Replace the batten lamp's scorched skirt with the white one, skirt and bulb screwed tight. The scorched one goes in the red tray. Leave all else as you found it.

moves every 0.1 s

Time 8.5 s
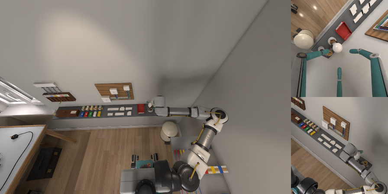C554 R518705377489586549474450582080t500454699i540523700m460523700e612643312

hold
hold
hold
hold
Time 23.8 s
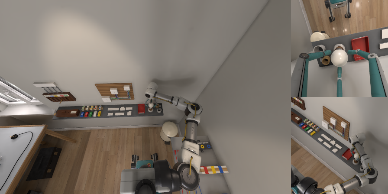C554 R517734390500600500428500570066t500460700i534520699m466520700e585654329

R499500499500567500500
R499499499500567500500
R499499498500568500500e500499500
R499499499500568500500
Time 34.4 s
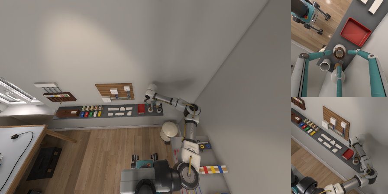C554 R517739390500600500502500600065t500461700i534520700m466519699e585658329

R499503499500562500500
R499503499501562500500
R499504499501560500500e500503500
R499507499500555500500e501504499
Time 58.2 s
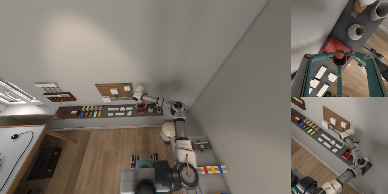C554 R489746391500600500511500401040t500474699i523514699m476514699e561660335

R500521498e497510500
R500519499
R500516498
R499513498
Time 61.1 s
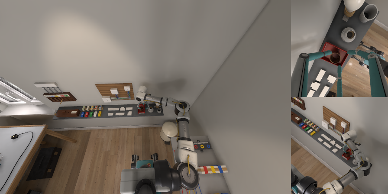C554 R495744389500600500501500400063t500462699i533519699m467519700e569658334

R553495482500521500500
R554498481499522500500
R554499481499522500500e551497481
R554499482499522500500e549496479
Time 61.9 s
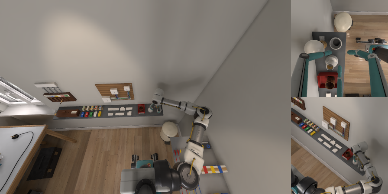C554 R533744382500600501454500411063t500462699i533519699m467519700e600656322

R538505514499507500500
R525504510
R514502506500502500500
hold
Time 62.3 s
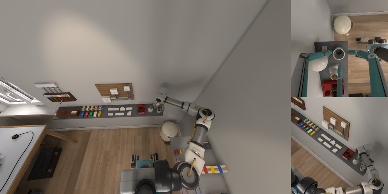C554 R541745385499600499450499413063t500462699i533519699m467519700e604657319

hold
hold
hold
R499508500
R500518502
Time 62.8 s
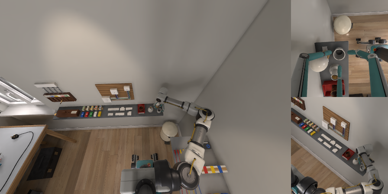C554 R542746385500600500450500414063t500462699i533519699m467519700e604657319

R500524502
R499523501
R499518499
R499513499
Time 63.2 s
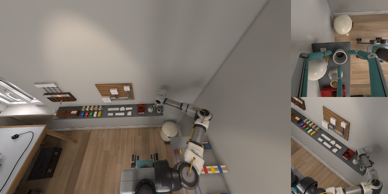C554 R542753386500600499450499414063t500462699i533519699m467519700e603661320

R499508499
R499506499
hold
hold
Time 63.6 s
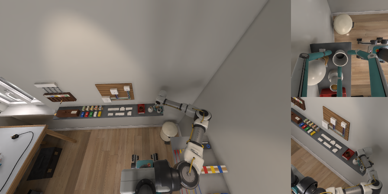C554 R542757386500600500450499414063t500462699i533519699m467519700e602663320

hold
Rt500502500i498499500m502498500
Rt500505500i496498500m504497500
Rm504497500
Rt500504500i496498500m504498500
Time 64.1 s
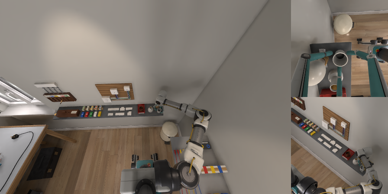C554 R542757386500600500450500414055t500466699i530517699m471517700e602663320

Rt500504500i496498500m505498500
Rt500504500i496498500m505498500
Rt500504500i496498500m504497500
Rt500504500i496498500m504497500
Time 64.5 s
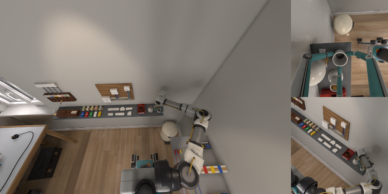C554 R542757386500600500450500414045t500472699i526515699m475514700e602663320

Rt500504500i501500500m500500499
Rt500501500i498499500m503499499
Rt500509498i485492496m515492496
Rt500519494i472484491m527484491
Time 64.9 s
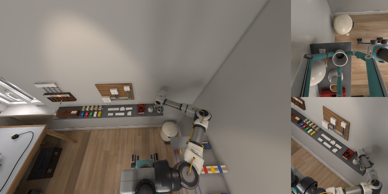C554 R542757386500600500450500414042t500473699i525514700m476513699e602663320

R499497498t500526491i466481486m534481486
R499489498e501493500
R499479499t500524492i467480486
R499467499i467479486
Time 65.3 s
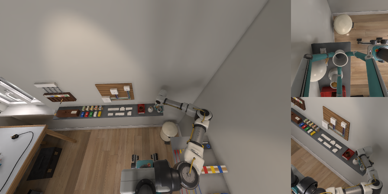C554 R542754386500600500450500414040t500476698i524515699m477513699e603661320

R496461498500498500500
R485462495500488500500
R472468492500476499500
R462478492500465499500e482490511
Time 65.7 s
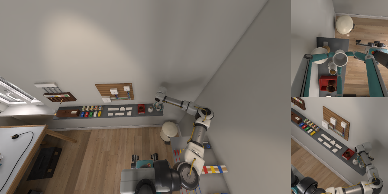C554 R536741385500600500465500406040t500475698i524515699m477513699e602656320

R460488494500460500500e480494512
R463495499500458500500e477496513
R469498505500457500500
R473499510500457500500
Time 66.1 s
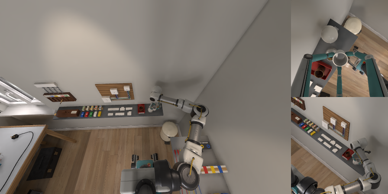C554 R525739385500600500513500401040t500475698i524515699m477513699e594654325

R476500512500457500500
R477501513500457500500
R479500513501460500500
R485499509501471500500t500523493i467478486m534483487
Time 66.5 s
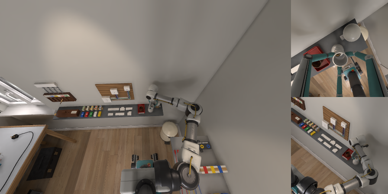C554 R518740389500600500558500418040t500475698i524515699m477513699e586656328

hold
R497499500
hold
hold
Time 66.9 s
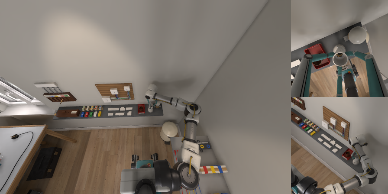C554 R517740390500600500564500424040t500475698i525514699m478514699e585656329

R497503499499500500500
R496506500499500499500e491501504
R496510500
R497511500i467480486m532482487
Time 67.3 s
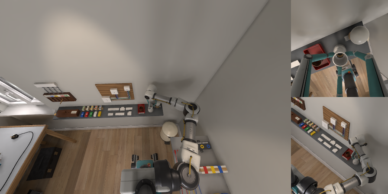C554 R516742390501600499564499424040t500475698i525514699m478514699e583656330

R499513499
R499515498
R499515499
R499514499500500500500
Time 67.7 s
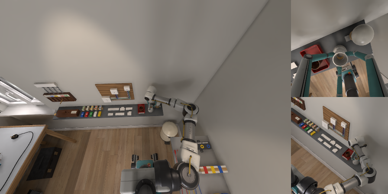C554 R516748390501600499564499424040t500475698i524515699m478513699e582659330

R499512499
R499509499
R499505499
hold
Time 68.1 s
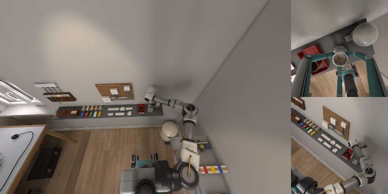C554 R516751390501600499564498424040t500476698i524515699m478514699e582661330

hold
R499501500500522500500
R499500500500544500500e498501501
R500500500500560500500
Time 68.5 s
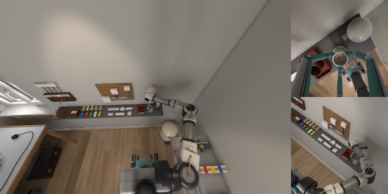C554 R516751391501600499548498412040t500476698i525514699m478514699e582661330

R500500500500566500500
R501501500500568500500t500522493i466481486m532481487e501501500
R501501500500568500500
R501500500500568500500
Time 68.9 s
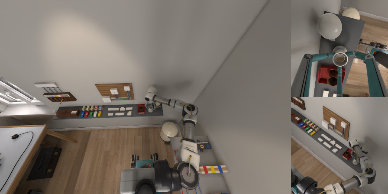C554 R516751391500600498474498404040t500475698i524515699m478514699e582661330

R501500499500568500500e505502498
R501501499500568500500
R501501498500568500500e505500498
R501500498500568500500
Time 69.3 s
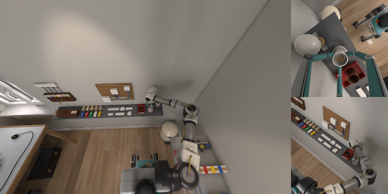C554 R517751391499600499409498459040t500475698i524515699m478513699e584661330

R501500498500568500500
R501501498500568500500e504502498
R501500497500568500500
R500500497500568500500
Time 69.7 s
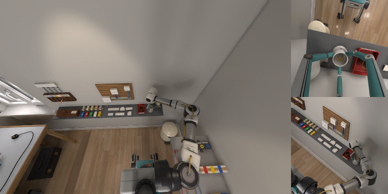C554 R517751391498600501406498535040t500475698i524515699m478513699e585662329

R500501497500568500500e501501500
R499501497500568500500
R499500497500568500500
R499500497500568500500e500502500
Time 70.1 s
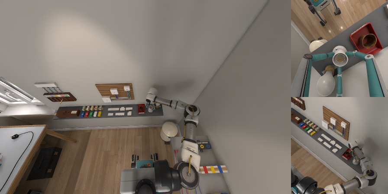C554 R517751390499600502451498587040t500475698i524515699m478513699e586662329

R498501497500568500500i465480485
R498501497500567500500
R498501497500567500500e496503502
R498500498500567500500
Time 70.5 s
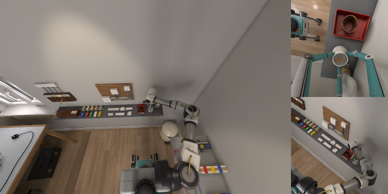C554 R517751390500600502526498596040t500475698i524515699m478513699e585663329

R497500498500568500500
R497501498500568500500e495503502
R497500499500568500500
R497500499500567500500
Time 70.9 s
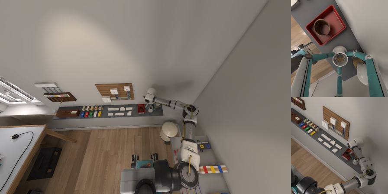C554 R516752390502600501591498540040t500475698i524515699m478513699e584663329

R498500500500564500500e497503501
R498500499500546500500
hold
hold
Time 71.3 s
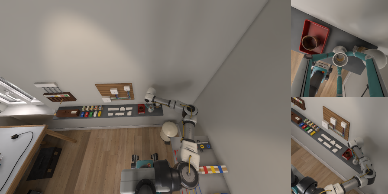C554 R516751390502600500600498492040t500475698i524515699m478513699e583663330

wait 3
Rt500511497i482490494m517491495
R499499499t500499500i500500501m500500501
R499499499500497500500i501500500m499500500
R499499499500491500500t500499500i501501500m499501500
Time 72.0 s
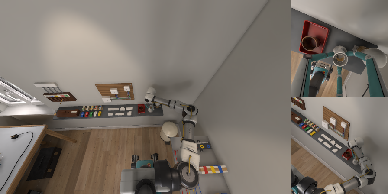C554 R516751390502600500600498492044t500473698i526516700m476514700e583663330

R499499499499472501500t500499500i501501500m499501500
R499499499499453501500t500498500i502501500m498501500e500499500
R500498499499438501500t500495501i504501500m495503500
R500498499500432501500t500495501
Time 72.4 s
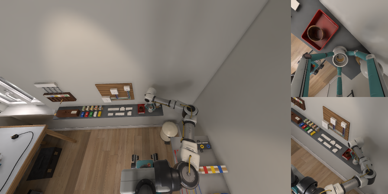C554 R516751390501600500594499535050t500471699i528517700m473516700e583663329

R500498499500431501500t500496501i501500500e503499499
R500499500500431501500
R501499500500431500500t500498500
R501499500500430500500t500499500e499498501
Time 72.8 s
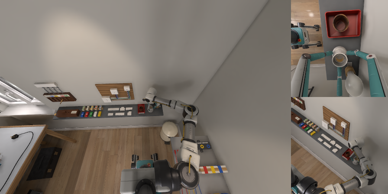C554 R516751390500600500539500592055t500466700i529517700m471517700e584663329

R500499499500430500500
R500498499500430500500
R499499499500430500500e500499500
R499499499500430500500
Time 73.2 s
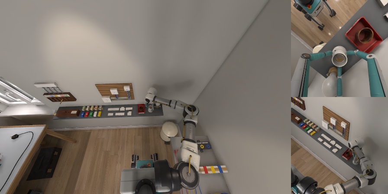C554 R517751390500600500460500592056t500466699i529517700m471517700e584662329

R499499499500430500500
R499499499500431500500e498499501
R499499499500431500500
R499498499500431500500
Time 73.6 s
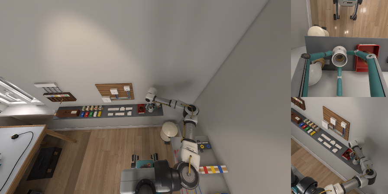C554 R517751390500600500410500544056t500466699i529517700m471517700e584661329

R499499498500430500500e498499501
R499499498501430500500
R499499499501430500500
R499499499501430500500
